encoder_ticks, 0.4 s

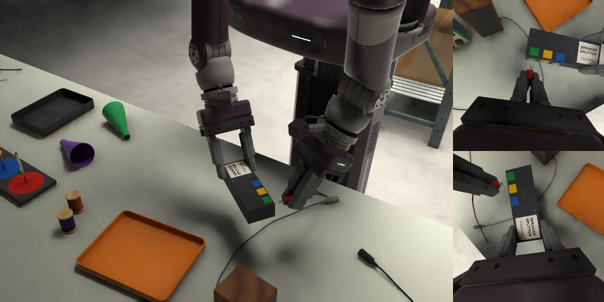R joints -35 24 65 82 136 25 17, 349 91 111, 19 49 -85, 90 -43 -5, 49. L joints 22 38 42 122 -27 -47 155, 336 219 108, 44 -18 -88, -43 -90 -3, 12. Torso joints 828. Camera 831 551 644, -57 -57 -59, -71 71 -1
1655,2319,2791,2984,3591,2335,2237,49,2294,2486,2526,3439,1743,1508,3813,12,828

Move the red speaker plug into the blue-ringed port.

1656,2317,2793,2984,3593,2337,2235,39,2232,2482,2560,3458,1798,1453,3816,0,828
